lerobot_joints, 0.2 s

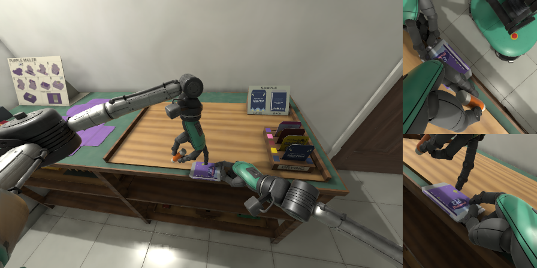R joints 52 44 -69 120 31 -36 48, 444 54 752, 1 48 -88, 78 54 31, 0, tips 33 78 95, 29 112 120, 5 40 64, -10 38 58, -22 38 55. L joints 91 47 -76 102 93 -106 -33, 443 211 846, -21 63 -75, 13 78 62, 12, tips 16 -32 124, 21 -59 127, 4 -58 126, -25 -137 105, -20 -37 55. Torso joints 159. Base. Head 18 29. Camera 190 28 1204, 69 27 -67, 30 -95 -7
{"right_j1.pos": 51.7, "right_j2.pos": 43.7, "right_j3.pos": -68.9, "right_j4.pos": 120.2, "right_j5.pos": 31.2, "right_j6.pos": -35.5, "right_j7.pos": 48.1, "right_grip.pos": 0, "right_thumb_x.pos": 32.9, "right_thumb_y.pos": 78.0, "right_thumb_z.pos": 94.6, "right_index_x.pos": 28.8, "right_index_y.pos": 112.2, "right_index_z.pos": 120.4, "right_middle_x.pos": 5.2, "right_middle_y.pos": 40.2, "right_middle_z.pos": 64.2, "right_ring_x.pos": -9.9, "right_ring_y.pos": 38.3, "right_ring_z.pos": 58.5, "right_little_x.pos": -22.2, "right_little_y.pos": 37.7, "right_little_z.pos": 54.9, "left_j1.pos": 90.7, "left_j2.pos": 47.1, "left_j3.pos": -76.4, "left_j4.pos": 101.8, "left_j5.pos": 92.8, "left_j6.pos": -105.7, "left_j7.pos": -33.2, "left_grip.pos": 12, "left_thumb_x.pos": 15.8, "left_thumb_y.pos": -31.6, "left_thumb_z.pos": 123.9, "left_index_x.pos": 21.1, "left_index_y.pos": -59.2, "left_index_z.pos": 127.0, "left_middle_x.pos": 4.0, "left_middle_y.pos": -57.6, "left_middle_z.pos": 125.7, "left_ring_x.pos": -25.2, "left_ring_y.pos": -136.7, "left_ring_z.pos": 104.8, "left_little_x.pos": -20.4, "left_little_y.pos": -37.3, "left_little_z.pos": 54.7, "t1.pos": 158.7, "forward.pos": 0.0, "left.pos": 0.0, "turn_left.pos": 0.0, "pan.pos": 18.1, "tilt.pos": 29.3}

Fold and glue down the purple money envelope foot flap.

{"right_j1.pos": 54.2, "right_j2.pos": 45.5, "right_j3.pos": -71.2, "right_j4.pos": 120.0, "right_j5.pos": 37.4, "right_j6.pos": -33.2, "right_j7.pos": 42.8, "right_grip.pos": 0, "right_thumb_x.pos": 32.9, "right_thumb_y.pos": 78.5, "right_thumb_z.pos": 94.6, "right_index_x.pos": 27.8, "right_index_y.pos": 107.2, "right_index_z.pos": 122.4, "right_middle_x.pos": 5.2, "right_middle_y.pos": 39.6, "right_middle_z.pos": 64.8, "right_ring_x.pos": -9.9, "right_ring_y.pos": 38.3, "right_ring_z.pos": 58.0, "right_little_x.pos": -21.7, "right_little_y.pos": 38.1, "right_little_z.pos": 55.2, "left_j1.pos": 90.1, "left_j2.pos": 47.0, "left_j3.pos": -76.7, "left_j4.pos": 102.2, "left_j5.pos": 92.4, "left_j6.pos": -105.0, "left_j7.pos": -32.9, "left_grip.pos": 0, "left_thumb_x.pos": 16.5, "left_thumb_y.pos": -42.9, "left_thumb_z.pos": 120.7, "left_index_x.pos": 20.6, "left_index_y.pos": -50.7, "left_index_z.pos": 123.9, "left_middle_x.pos": 4.1, "left_middle_y.pos": -52.9, "left_middle_z.pos": 123.3, "left_ring_x.pos": -24.9, "left_ring_y.pos": -137.3, "left_ring_z.pos": 104.3, "left_little_x.pos": -20.2, "left_little_y.pos": -36.7, "left_little_z.pos": 55.3, "t1.pos": 159.2, "forward.pos": 0.0, "left.pos": 0.0, "turn_left.pos": 0.0, "pan.pos": 18.0, "tilt.pos": 29.3}
